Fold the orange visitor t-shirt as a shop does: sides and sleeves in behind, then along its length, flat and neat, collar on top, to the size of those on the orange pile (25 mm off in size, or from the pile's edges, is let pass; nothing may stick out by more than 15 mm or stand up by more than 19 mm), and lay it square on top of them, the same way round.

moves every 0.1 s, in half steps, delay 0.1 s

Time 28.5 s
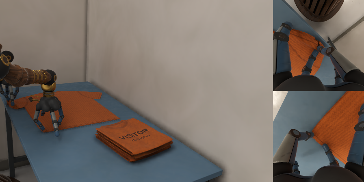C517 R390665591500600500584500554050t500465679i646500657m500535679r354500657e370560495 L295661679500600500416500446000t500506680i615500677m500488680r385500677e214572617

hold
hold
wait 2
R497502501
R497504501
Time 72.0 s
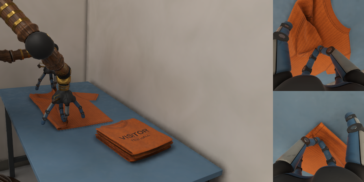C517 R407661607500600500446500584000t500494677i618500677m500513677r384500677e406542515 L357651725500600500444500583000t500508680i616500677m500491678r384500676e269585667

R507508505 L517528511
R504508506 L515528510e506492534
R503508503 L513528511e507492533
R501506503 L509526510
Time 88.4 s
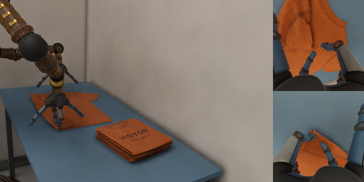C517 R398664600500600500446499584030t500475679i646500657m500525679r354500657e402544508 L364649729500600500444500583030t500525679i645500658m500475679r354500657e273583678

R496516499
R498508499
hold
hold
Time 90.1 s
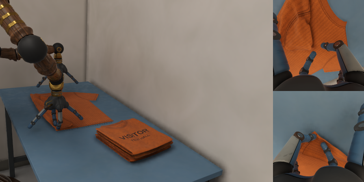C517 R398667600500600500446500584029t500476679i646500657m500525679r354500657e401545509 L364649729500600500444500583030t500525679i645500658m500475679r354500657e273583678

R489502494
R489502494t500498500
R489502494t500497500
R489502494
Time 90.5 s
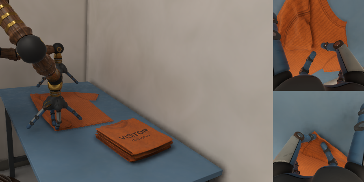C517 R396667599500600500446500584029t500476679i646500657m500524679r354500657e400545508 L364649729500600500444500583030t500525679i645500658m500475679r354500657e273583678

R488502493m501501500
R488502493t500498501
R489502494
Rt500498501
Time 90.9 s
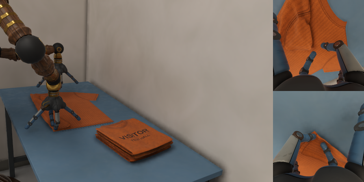C517 R394667597500600500446499584030t500475678i646500657m499524678r354500657e400545507 L364649729500600500444500583030t500525679i645500658m500475679r354500657e273583678

R494500498t500502499i498500502m501495498r501500502
Rt500506497i494500505m501490495r505500505
Rt500508496i493500506m501487494r508500506
Ri492500506r508500506
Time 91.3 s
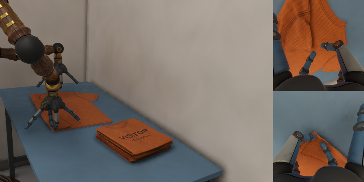C517 R394667597500600500446500584024t500477677i644500659m500520677r355500659e399545506 L364649729500600500444500583030t500525679i645500658m500475679r354500657e273583678

Ri492500506m500496498r508500506
R497492501t500500501i492500506m500501501r508500505
R497484501498500499500t500498502i492500505m500504503r508500505
R500478500t500497502i492500505m500506503r508500505
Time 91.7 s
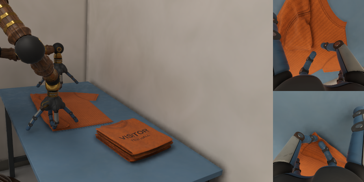C517 R393667597499600500446499584010t500483675i634500667m500512673r366500667e399545506 L364649729500600500444500583030t500525679i645500658m500475679r354500657e273583678

R500474500t500493503i514500489m500511505r485500489
R499470502i516500488
R499476502i514500489
Rt500499501
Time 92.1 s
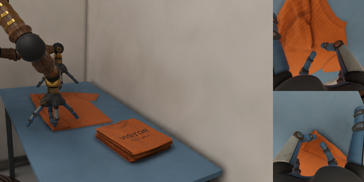C517 R394660597500600500446500584028t500476678i642500661m500523678r357500660e401542505 L364649729500600500444500583030t500525679i645500658m500475679r354500657e273583678

R498498499
hold
B504500500
B513500500
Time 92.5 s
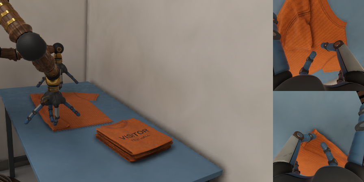C517 R394660597500600500446500584030t500475679i645500658m500524679r355500658e401542505 L364649729500600500444500583030t500525679i645500658m500475679r354500657e273583678

B523500500
B532500500
B539500500
B542500500
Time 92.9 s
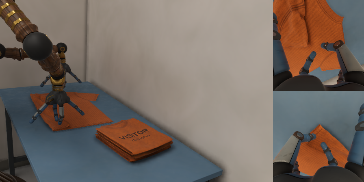C517 R403660603500600500446500584030t500475679i645500658m500524679r355500658e413542513 L373649735500600500444500583030t500525679i645500658m500475679r354500657e285583686

B542500500
R494496498 B540500500
B535500500
R494496498 B527500500
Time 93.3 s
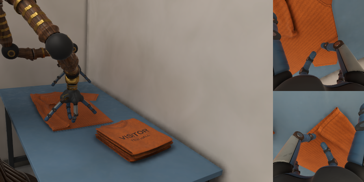C517 R420660614500600499446500584030t500475679i645500658m500524679r355500658e428542522 L389649745500600500444500583030t500525679i645500658m500475679r354500657e299583695

B517500500
B507500500
hold
hold
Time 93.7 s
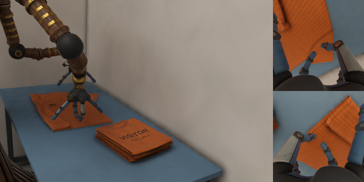C517 R425660617499600499446500584030t500475679i645500658m500524679r355500658e432542524 L395649748499600500444500583030t500525679i645500658m500475679r354500657e303583697

hold
hold
hold
hold
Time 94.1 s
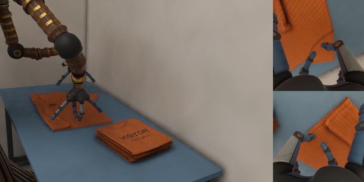C517 R424660617500600500446500584030t500475679i645500658m500524679r355500658e432542525 L394649748500600500444500583030t500525679i645500658m500475679r354500657e303583698

hold
hold
hold
R519494512t500498500m500502500 L514498509500486500500t500503500m500498500
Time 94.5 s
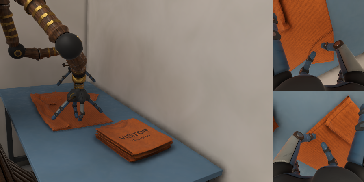C517 R424660617500600500446500584030t500475679i645500658m500524679r355500658e432542525 L394649748500600500444500583030t500525679i645500658m500475679r354500657e303583697

R542490525t500495500m500505500 L532500518501472498500t500505500m500495500
R551490530m500505500 L539502521501468498500
R547490529 L535502520498470499500
R542490525 L532500518498472499500
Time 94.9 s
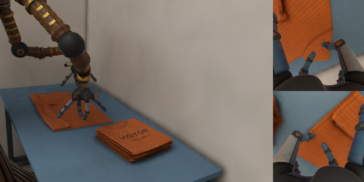C517 R432658621500600499446500584038t500471679i645500658m500528679r355500658e435541529 L400650751500600500431500572038t500529679i645500658m500471679r354500657e307581703

R541492522 L530500516501472498500
R540494524 L528502515501472498500
R538494523 L527502514501474498500
R539496521 L526504516501476498500
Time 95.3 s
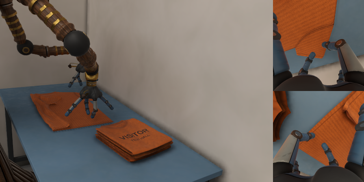C517 R442657627499600499446500584040t500470679i645500658m500530679r355500658e438540534 L408650755500600500417500555040t500530679i645500658m500470679r354500657e314577710

R537498521 L526504516501478498500
R535498522 L523504513500478500500
R533498519 L522504510500480500500
R530500516 L521506512501482498500
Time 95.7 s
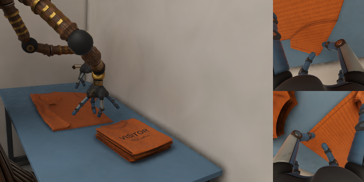C517 R451657632499600499446500584040t500470679i645500658m500530679r355500658e441539539 L414652759499600500408499539040t500530679i645500658m500470679r354500657e320574714

R530500518 L519508512501482498500
R528504517 L518512509501482498500
R528506517 L517514511501482498500
R528506515 L517514511501484498500
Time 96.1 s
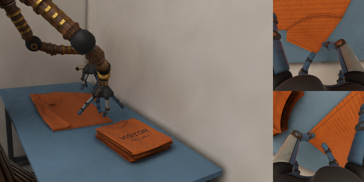C517 R458657635499600499446500584040t500470679i645500658m500530679r355500658e443539544 L419654761500600500403500525040t500530679i645500658m500470679r354500657e325571717

R527508514 L515516510501484498500
R525510514 L516518508500486500500
R523512513 L514518508500488500500
R521512512 L512518507501488498500
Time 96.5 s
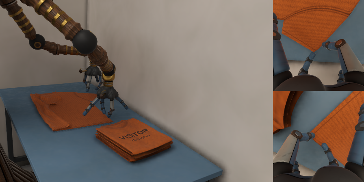C517 R465660639499600499446500584040t500470679i645500658m500530679r355500658e444540550 L423659764499600500401499512040t500530679i645500658m500470679r354500657e331567719

R519512512 L509518505501488498500
R511506506 L506510502
L499500502
L496498499
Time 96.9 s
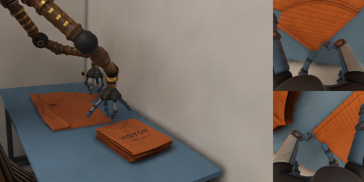C517 R469663641499600499446500584040t500470679i645500658m500530679r355500658e444541554 L426663765500600500400500505040t500530679i645500658m500470679r354500657e335565720

R498498499501500498500
R498498499
R498500499 L497500501
R499510502 L497508501
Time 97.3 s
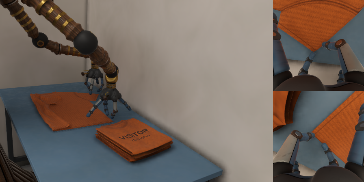C517 R469662641500600500446500584040t500470679i645500658m500530679r355500658e444541554 L426662765500600500400500505040t500530679i645500658m500470679r354500657e335565720

R501520503 L498514499
R500524504 L496514499
R501522503503500499500 L496512499
R500514500
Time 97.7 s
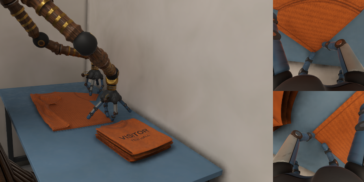C517 R470667642500600500446500584040t500470679i645500658m500530679r355500658e442543556 L426665765500600500400500505040t500530679i645500658m500470679r354500657e336564720

R496508499 L496498499
R496506499 L498498499
R498504499t500498501 L498502499
Rm499502501 L500504500
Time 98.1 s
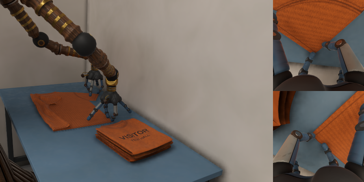C517 R470668642501600500446500584037t500472678i645500658m500529678r355500658e442543556 L426666765500600500400500505040t500530679i645500658m500470679r354500657e336564720

L498502499
Rt500497501 L498500499
Rt500497502
R496502499m499503502 L498500499
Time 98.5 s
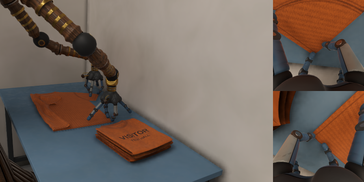C517 R470668642500600500446500584038t500472678i645500658m501529678r355500658e442543556 L426667765500600500400500505040t500530679i645500658m500470679r354500657e337564720

Rt500497502 L498502499
R498504499t500496502m499503502
L496502499
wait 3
Rt500504500m500496500 L496504500t500496501m500504501
R496504500t500505500m500495500 L494504500
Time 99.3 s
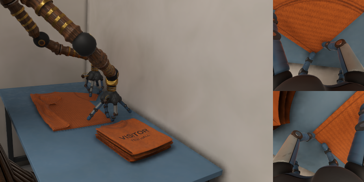C517 R470667642500600501446500584038t500471679i645500658m500529679r355500658e442543556 L426667765500600500400500505039t500529678i645500658m500471678r354500657e337564720

R495504502t500505500m500495500 L492502499t500496500m500504500
R495504502t500504500m500495500 L492504499t500495500m500505500
R495504502t500504500m500496500 L492504499t500495500m500505500
R495504502t500504500m500496500 L490502498t500496500m500504500
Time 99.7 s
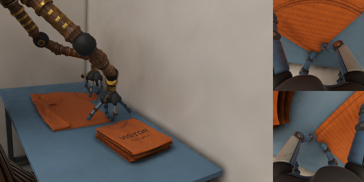C517 R469668643500600501446500584026t500478678i645500658m500523678r355500658e442544557 L425667765500600500400500505028t500523679i645500658m500476678r354500657e336564720

R495502502t500503501m500496501 Lt500496500m500504500
R494504504t500503501m500496501 L493504497t500496500m500504500
R494504504t500504501m500496501 L492504499t500496501m500504501
R495504502t500504500m499496500 L492504499t500496501m500504501
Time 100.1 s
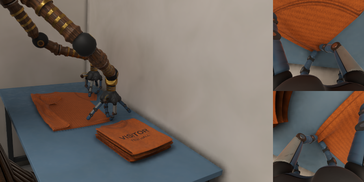C517 R469668644500600501446500584013t500484678i645500658m501516679r355500658e442544557 L424667765500600500400500505013t500516678i645500658m500483678r354500657e335565720

R495504502t500504500m499495500 L492502499t500496501m500504501
R495504502t500504500m500495500 Lt500496500m500504500
R495504502t500504501m500496501 L494504500t500495500m500505500
R494504504t500504500m500496500 L492504499t500495500m499505500
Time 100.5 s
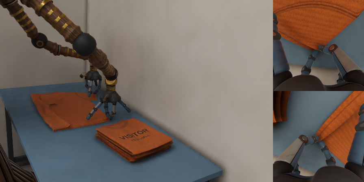C517 R468668644500600501446499584002t500490679i645500658m500511679r355500658e442544558 L423667765500600500400500505003t500511679i645500658m501488679r354500657e334566719

Rt500501499m500498499 L492504499t500499499m499502499
Rt500513492i497500503m500482489r503500503 Lt500487492i497500503m499519489r503500503
Rt500523484i492500506m500467476r508500506 Lt500476484i495500505m499534476r507500506
Rt500530478m500459465 L494502498t500468477i492500506m499543465r507500506
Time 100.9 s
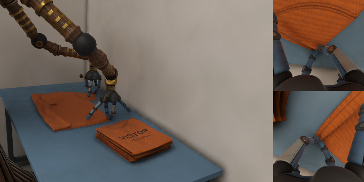C517 R468667645500600501446500584000t500490679i645500658m500510679r355500658e442544558 L423667765501600500400501505001t500510679i645500658m501489679r354500658e333566719

Ri492500506m500459466r508500506 Li492500506r508500506
Ri492500506r508500506 Li492500506r508500506
Ri492500505r508500505 Li492500505r508500506
Ri492500505r508500505 Li492500505r508500505
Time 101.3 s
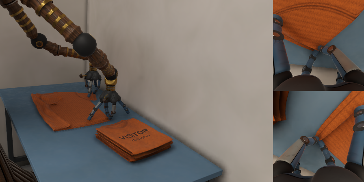C517 R468668645500600501446500584000t500491679i635500666m500509678r365500666e442544558 L423667765500600500400500505000t500509679i636500666m501490679r364500666e333566719

Ri492500505r508500505 Li492500505r508500505
Ri492500505r508500505 Li492500505r508500505
Ri491500505r509500505 Li491500505r508500504
Ri492500504r507500504 Li491500504
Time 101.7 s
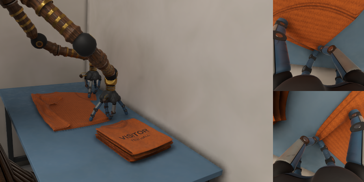C517 R468668645500600501446500584000t500491679i625500673m500509678r376500673e442544558 L423667765500600500400500505000t500509679i626500672m501490679r374500672e333566719

Ri494500503r506500502 Li493500503r504500502
Rr504500501 Lr505500502
Ri498500501
Li499500501
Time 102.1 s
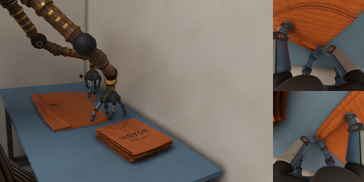C517 R468668645500600501446500584000t500491679i617500677m500509678r385500677e442544558 L423667765500600500400500505000t500509679i616500676m501490679r382500676e333566719

hold
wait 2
R494498498 L494496498499500502500
R494494498497500501500 L493486497499502502500
R494488498 L493480497500504500500
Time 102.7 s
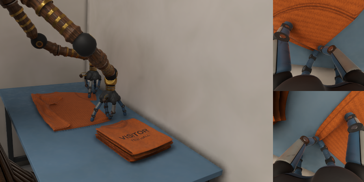C517 R468667645500600500446500584000t500490679i616500677m500509678r385500677e442544558 L422667765500600500400500505000t500509679i616500677m501490679r384500677e333566719

R494484498 L491476495500506500500
R493484495 L489472494500506500500
R493484495 L489472494500506500500
R493484495 L488472491500508500500
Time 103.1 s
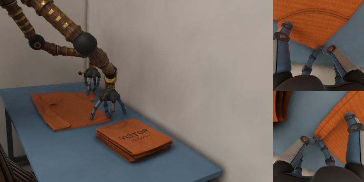C517 R467664644500600500446500584000t500490679i616500677m500509678r385500677e442543557 L421661764500600500400500509000t500509679i616500677m500490679r384500677e329569718

R493486495 L486470491499510502500
R491484495 L483466489499512502500
R489482494 L480462486500514500500
R489482494 L477460483500516500500
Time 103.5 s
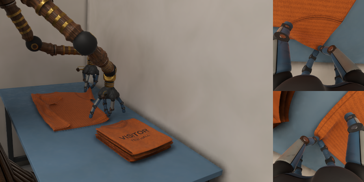C517 R465661643500600500446500584000t500490679i616500677m500509678r385500677e443541553 L417653761500600500402500519000t500509679i616500677m500490679r384500677e323572715

R488484493 L473460481499518502500
R486484491 L472460483499520502500
R486484491 L473462481499520502500
R488486493 L471464480499520502500
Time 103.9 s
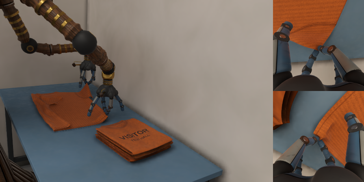C517 R463658642500600500446500584000t500490679i616500677m500509678r385500677e443541551 L412645758500600500405500532000t500509679i616500677m500490679r384500677e319575712

R488488493 L470468478497520501500
R486488491 L469468480500520500500
R485488490 L467470479500522500500
R485488490 L465470478499522502500
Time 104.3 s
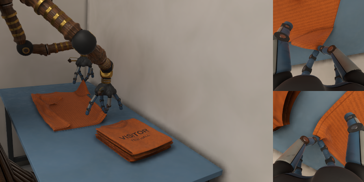C517 R461655640500600500446500584000t500490679i616500677m500509678r385500677e443540548 L406637753500600501411500546000t500509679i616500677m500490679r384500677e313578708

R485488490 L464474476499522502500
R485490490 L464478476499522502500
R482492491e502494494 L465480478499522502500
R482494491 L464482476499522502500
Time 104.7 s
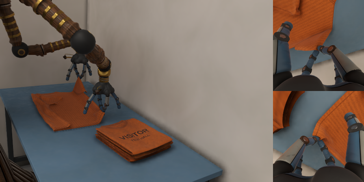C517 R457653638500600500446500584000t500490679i616500677m500509678r385500677e442539544 L398632748500600500421500561000t500509679i616500677m499490679r384500677e308581701

R485494490 L462484475499522502500
R483492489 L462486475499522502500
R481492488 L461486474499522502500
R480494490 L461488474500524500500
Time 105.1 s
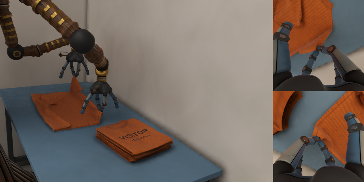C517 R454652635500600500446500584000t500490679i616500677m500509678r385500677e442538541 L391628742500600500433500574000t500509679i616500677m499490679r384500677e303584694

R483496489 L462492477500522500500
L478496485499512502500
R496498499 L493498495499504502500
hold
